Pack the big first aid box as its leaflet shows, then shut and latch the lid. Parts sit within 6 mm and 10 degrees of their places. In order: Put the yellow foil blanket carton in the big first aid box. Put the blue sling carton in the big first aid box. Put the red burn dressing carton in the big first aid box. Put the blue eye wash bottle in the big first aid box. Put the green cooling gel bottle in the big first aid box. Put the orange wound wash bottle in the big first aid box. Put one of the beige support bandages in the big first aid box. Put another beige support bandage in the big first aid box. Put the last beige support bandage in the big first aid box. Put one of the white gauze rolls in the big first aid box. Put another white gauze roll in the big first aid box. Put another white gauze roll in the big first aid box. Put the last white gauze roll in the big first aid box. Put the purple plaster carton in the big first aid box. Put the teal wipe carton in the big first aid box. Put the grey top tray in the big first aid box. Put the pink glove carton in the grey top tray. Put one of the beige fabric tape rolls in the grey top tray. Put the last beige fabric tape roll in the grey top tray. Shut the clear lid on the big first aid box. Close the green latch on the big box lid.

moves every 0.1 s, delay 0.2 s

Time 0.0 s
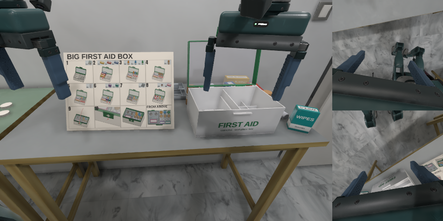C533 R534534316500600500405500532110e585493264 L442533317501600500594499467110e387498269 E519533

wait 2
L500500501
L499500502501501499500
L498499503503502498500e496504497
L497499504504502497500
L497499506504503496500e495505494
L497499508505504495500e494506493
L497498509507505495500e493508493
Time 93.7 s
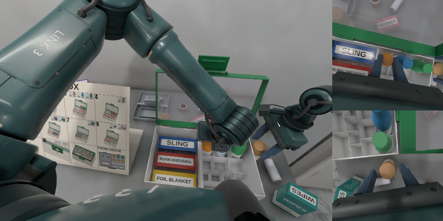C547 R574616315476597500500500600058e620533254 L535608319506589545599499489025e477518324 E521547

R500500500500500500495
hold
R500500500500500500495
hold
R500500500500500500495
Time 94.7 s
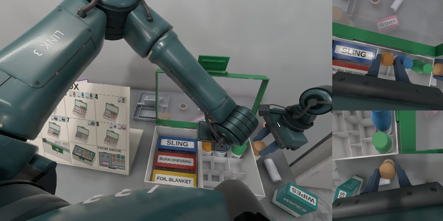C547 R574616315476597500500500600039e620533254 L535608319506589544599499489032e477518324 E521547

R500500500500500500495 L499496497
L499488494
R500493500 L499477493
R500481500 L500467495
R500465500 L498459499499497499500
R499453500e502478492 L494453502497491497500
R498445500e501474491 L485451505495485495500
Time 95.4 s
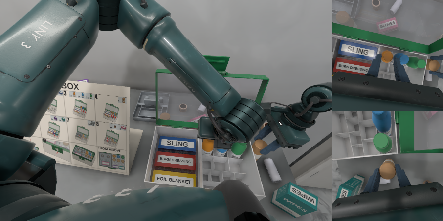C547 R574614315476597500500500600038e620532254 L535602317506589545599499488032e475512323 E521547

R495441500501501500500e499471491 L474455510493481494500
R483447497502502500500 L464461514493479494500
R466458492504504500500 L459465517494479494500
R451474488505505500500 L456469518494479494500
R444487487505505500500 L454472520494479495500e445495493
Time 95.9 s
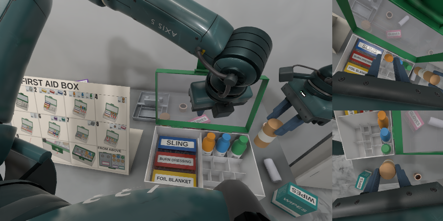C547 R571585315476597502502498600038e621519249 L525576321503593537598491515032e456501323 E521547

R441497486504504500500 L452475521495479496500
R443502486504503500500 L451478521495480497500
R450504487503503501500e478486521 L450481521495480497500
R459504489502502501500 L448483522495480497500
R474503493501501501500 L448487522495480498500
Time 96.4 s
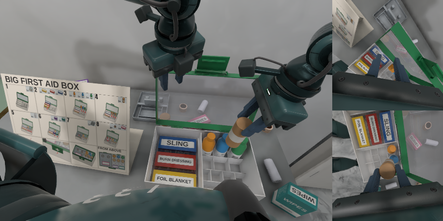C547 R544579308478597512509490599038e613510256 L501562331499596528585486551032e427500320 E521547

R488501497 L447490523496479498500e461513483
L447493523496479499500e465513483
L447495523496480499500e469515484
L446499523496480499500
L446502523497479500500
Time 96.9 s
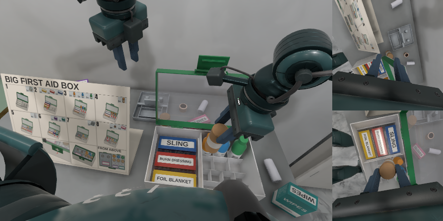C547 R531580305477596515511488599038e607507261 L473555343495598519560488579032e404507311 E521547

L446504524497479500500
L447507523497479501500
L447511523497480501500
L447514523497480502500e491509493
L448517522497479502500
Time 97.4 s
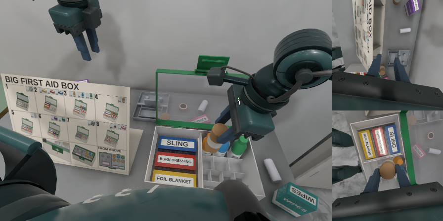C547 R531580305477596515511488599038e607507261 L445556356492599509526493596032e392517305 E521547

R500500500 L449518522498479502500
L450522521498479503500
L451525521498480503500
L454528520498480504500
L455531520498479504500
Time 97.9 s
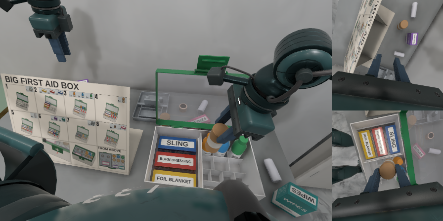C547 R531580305477596515511488599038e607507261 L418565367488599499489500599032e389522303 E521547

L458534518499478505500
L461538517499477506500
L470542513499479505500
L481547509499482505500
L491546505500488504500
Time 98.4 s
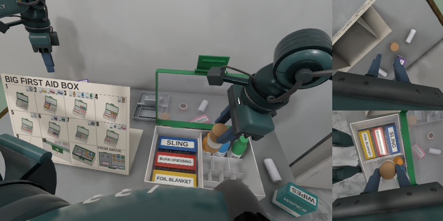C547 R531580305477596515511488599038e607507261 L395582377484598489451502587032e393525309 E521547

L497540503
L500526501
L501512500
hold
hold
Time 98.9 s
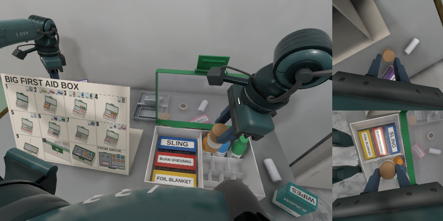C547 R531580305477596515511488599038e607507261 L390603379481597484436500576032e399533315 E521547

hold
R501510501501501500500 L498507502500500500526
R503521502 L497515504
R503532501 L498520504
R501538501 L499520504
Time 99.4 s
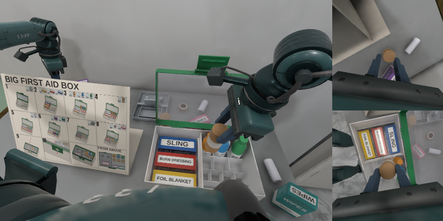C547 R532581305477596515512487598038e607508262 L390605380481597485436500577036e399533315 E521547

R500539500e496517512 L499521502
R500537500e496515511 L500520501
R501530500e497513508 L499513500
R501524500e497512507
R501521500
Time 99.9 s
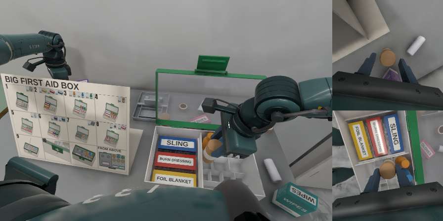C547 R532600306477596516512487598038e606516267 L389616381481597484436500577058e403539318 E521547

R500520501
R500519501
R500516501
R500510500 L500500500
hold
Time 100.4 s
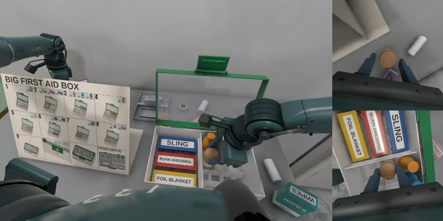C547 R532611306477596516513487598038e605522270 L389617381482597484436500577058e403539318 E521547

hold
hold
R500500500500500500510 L500500500500500500495
R500500500500500500505
hold
L500500500500500500495
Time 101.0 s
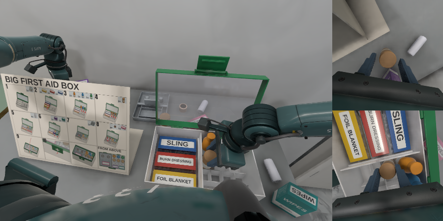C547 R532614306477596516513487598038e605524271 L389617381482597485436500577053e403539318 E521547

hold
L500500500500500500495
hold
L500500500500500500495
hold
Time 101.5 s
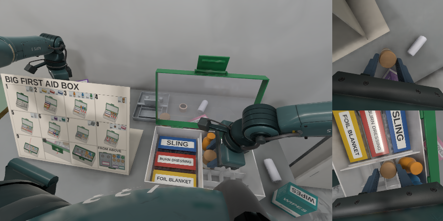C547 R532614306477596516513487598043e605524271 L389617381482597485436500577043e403539318 E521547

L500500500500500500495
hold
hold
R501495499 L500493500
R503487498 L500480500
R504478498 L500464500
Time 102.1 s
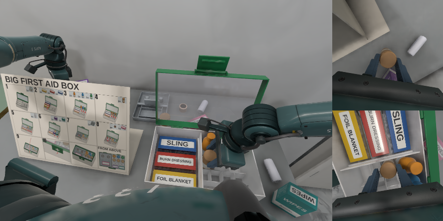C547 R532614306477596516513487598043e605524271 L389617381481597484436500577039e403539318 E521547

R502470499 L500452499
R504463499499502500500e505477487 L503445498500501500500
R510456498497504499500 L508442496500503500500
R525458497496507497500 L517443492500505499500
R541471495494510496500 L529450486501506499500
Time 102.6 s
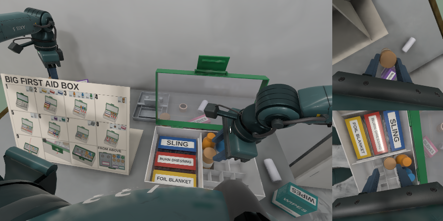C547 R535599305477596515514488598043e607517266 L390594380481597485437500578039e399531315 E521547

R553485494494511495500 L539456482501507499500e489483486
R559495494494510495500 L544459480501507500500
R560501494495509495500e521503467 L546463479500507499500
R561504494495509495500e518505469 L548466478500507499500
R561507494496509495500e516507470 L550468476500507499500
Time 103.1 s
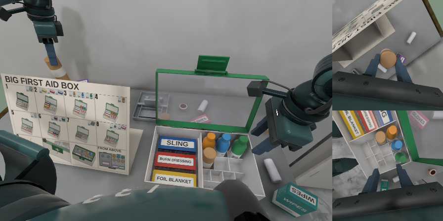C547 R559588302487599509530495595043e617511250 L407569372480598490447498585039e393522308 E521547

R560509494496508496500e515510472 L551470475501506500500
R560510493496508496500e515517473 L553473475501506500500
R559511494497507496500e513519475 L554476476500506499500
R558512494497506496500 L555479475500506499500
R556512494498506496500 L555481474500507499500e521477508
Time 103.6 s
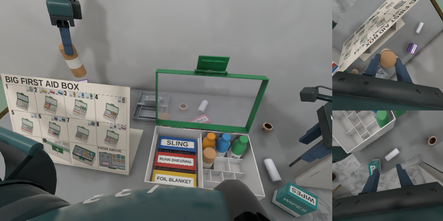C547 R590592299494600503544500590043e626516234 L433553359479598495457496590039e394516307 E521547

R550511495498505497500e507516485 L556483473500507499500e524472506
R540508496499504497500e505515489 L557486473500506500500e528472507
R527506497499502498500 L558489473501506500500e532476509
L558491473501507499500e535479509
R502501500 L558494473500507499500e538480509
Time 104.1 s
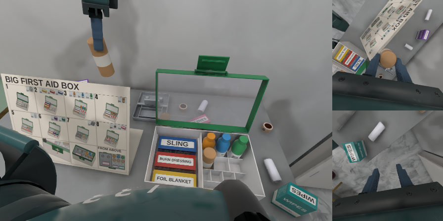C547 R615598296499600500552500586043e630525225 L461544345479598498468495595039e406504311 E521547

L558496473500507500500e542481509
L559500472501507500500e546483508
R500500500 L559503472501507500500e548486505
L558506472501507500500e551488504
L558508473500507500500e553491502
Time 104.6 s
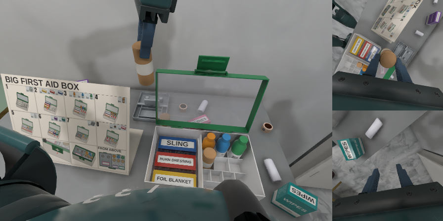C547 R617598296500600500552500586043e630525225 L490542331478598503481493598039e426493315 E521547

L557512474500507499500e553495500
L556516474501507499500
L556519474501507500500
L554523475501508501500
L552528476501508501500
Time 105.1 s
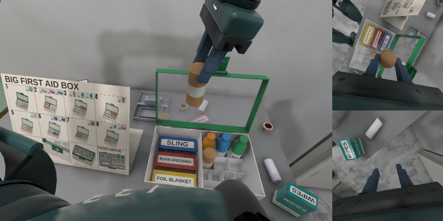C547 R617598296500600500552500586043e630525225 L520547316478597507493491599039e454489315 E521547

L550533477501509500500
L540540482501508500500
L528549488501508500500
L516550494501506500500
L506542498
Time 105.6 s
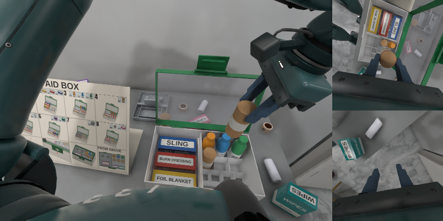C547 R617598296500600500552500586043e630525225 L543564305477597512508490599039e482496311 E521547

L501528500
L500513500
L500503500
hold
hold
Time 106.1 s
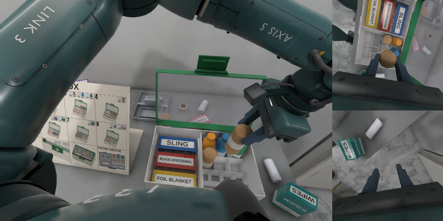C547 R617598296500600500552500586043e630525225 L546580303478597513511489599039e489505312 E521547

L498509499501500500500
L497520498502501500500
L498532499
L499538500
L500540500
L500537500
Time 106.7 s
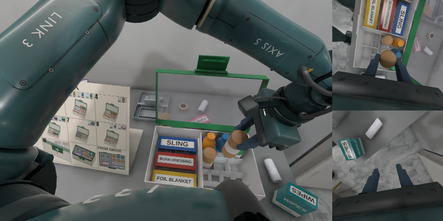C547 R617598296500600500552500586043e630525225 L546587303478596515512487598039e490508313 E521547

L500531500
L500524501
L500520501
L500519501e502515503
L500519500e500519505
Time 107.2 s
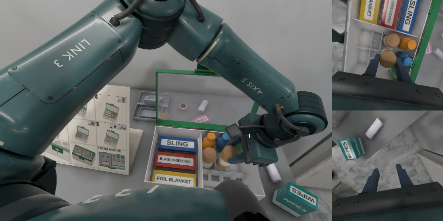C547 R617598296500600500552500586043e630525225 L545605303478596515512487598039e494518314 E521547

L500517501e500517504
L500510500e500510502
L500503500
hold
hold
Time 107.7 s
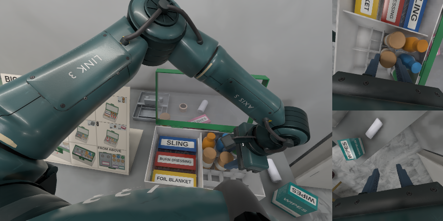C547 R617598296500600500552500586043e630525224 L546614303478596515512487599039e495525315 E521547

R492496508503501505519 L500500500500500500510
R482491515505502510500 L500500500500500500504
R475487521508502515500
R472486524509502518500 L500499500
R472485524510503520500 L502491498
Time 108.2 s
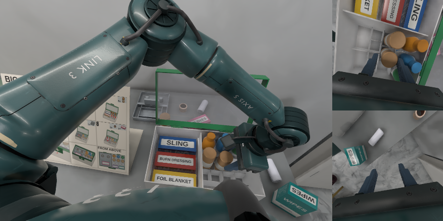C547 R612595300491599505553501585059e630525225 L546614303478596515512487598043e495525315 E521547

R472485524511502522500 L504481497
R474485523511502522500 L504471498
R475485521510503522500e501508500 L501463499
R475485521510503522500e501509501 L493455503499501498500
R476485521510502522500e500510504 L484451506497501497500
